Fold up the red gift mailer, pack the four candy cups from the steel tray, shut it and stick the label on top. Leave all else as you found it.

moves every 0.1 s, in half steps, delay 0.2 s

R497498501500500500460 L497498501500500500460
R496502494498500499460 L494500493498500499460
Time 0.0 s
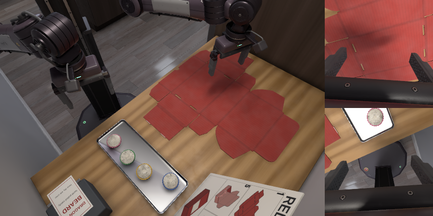C557 R445617334500600500409500459110e368590375 L551629373500600500409500459110e474590419

R493508481496500498460 L487502481496500498460
R487518461495500498500 L476508461494500499500
R484528438491500496460 L464512440490500498460
R480534423487500494467 L457516425486500496500
R478536418487500494500 L453518419486500496500
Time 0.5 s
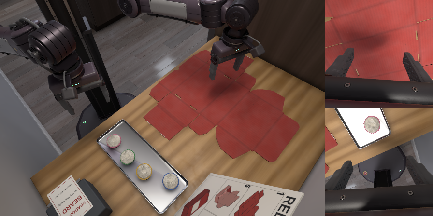C557 R443621326502600496409500459079e367590373 L546631364501600495409499459071e472590417

R480536418487500494500 L453518419486498496500
R481536417485500495500 L456518418486498498500
R481534417485500495500 L456518418486500498500
R479536416487500494500 L454516418485500495500
R479536416485500493500 L451516419485500495500
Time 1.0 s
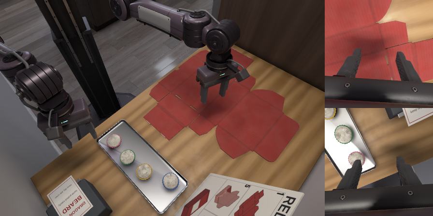C557 R439630304506599485409499459060e365590369 L536637343503599484409496459060e467590414

R480534418485500493500 L453516419484500497500
R479534420487500494500 L457516421486500498500
R483532422487500494500 L458516424486500496500
R487526437489500495500 L465512438488500497500
R490516460490500498500 L474508460492500499500
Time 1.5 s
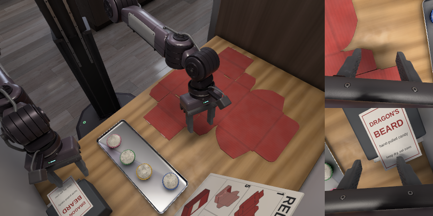C557 R434641281511596473409499459060e365589363 L524642320507595471409494459060e463589408

R499498502500500500500 L500498504500500500500
hold
hold
L497498501
hold
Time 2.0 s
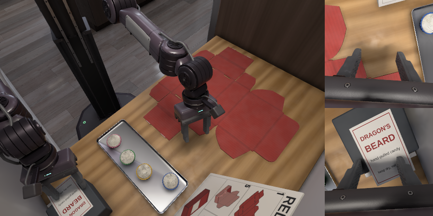C557 R433643276512595471409499459060e366588360 L521643315508594468409493459060e463588406

hold
hold
hold
hold
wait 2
R499494502 L499492502
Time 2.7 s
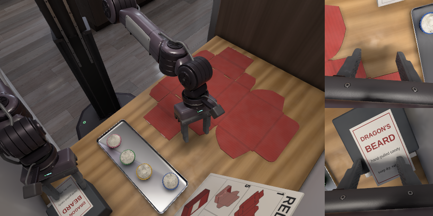C557 R433643276512595471409499459060e366588360 L521643315508595468409494459060e463588406

R499478502e502482496 L499478502e504480495
R498462504e502464496 L499464502e504464495
R498456504e503456497 L499456502e504456495
R498460504e503458497 L499458502e504458495
R499466502e504460495 L499466502e502460495
Re504476495 L499482502e502476495
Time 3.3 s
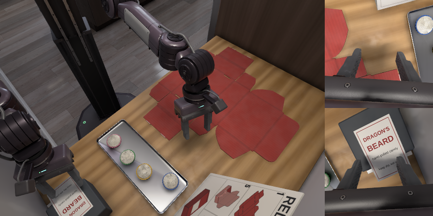C557 R433636276512595471409499459060e366582360 L521636315508594468409494459060e463582406

hold
R499498502
hold
hold
hold
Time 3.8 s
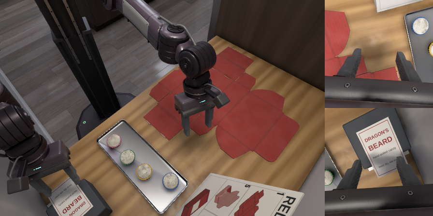C557 R433632276512595471409499459060e366577360 L521632315508595468409494459060e463577406

B498505506
B494516518
B489529533
B485540545
B482548554
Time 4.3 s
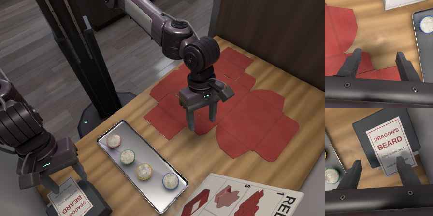C557 R440632280514595472410500456060e369577362 L527632322509595469410494456060e465577409

B480552558
R497498501 B479552558
B481548555
B484541548
B488532536
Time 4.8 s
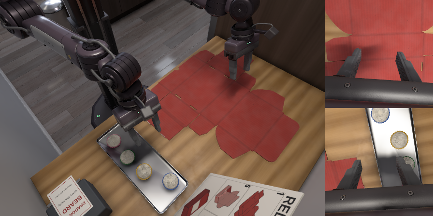C557 R494631318519595475423499436060e406577380 L569632379515594471423493436060e487577450

B492520522
hold
hold
hold
hold
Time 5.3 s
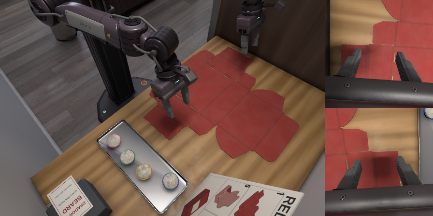C557 R508632331521595477428499431060e416577388 L578632398518594472428493431060e492577463

hold
hold
hold
hold
hold
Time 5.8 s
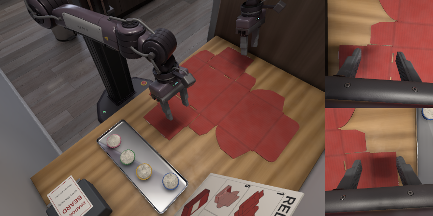C557 R508631331521595477428499431060e416577388 L578632398518594472428493431060e492577463

hold
R502512496 L502510496
R507528490 L506528492
R514552480498500499500 L512552483498500499500
R518572471496500498500 L516570474498498499500
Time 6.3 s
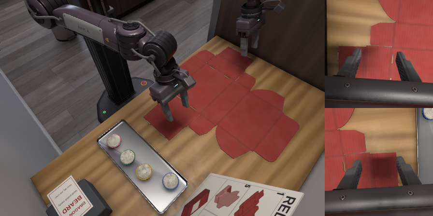C557 R508634330521595477428499431060e417577387 L578634397518594473428494431060e492577463

R519582467497498497500 L518578471498498499500
R518580466497498497500 L517578473
R512568479 L510566483499498497500
R506552492 L503550493
R500534500 L498532499498500499500
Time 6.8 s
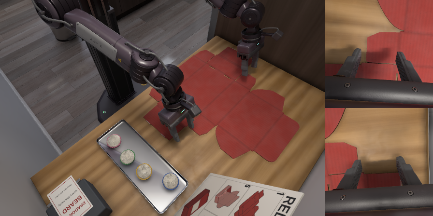C557 R513654322523594475428499430060e426573381 L583654389518594472429493430060e501573456

R498518504 L495518502
R498512504 L496510500
R497510501 L497510501
hold
hold
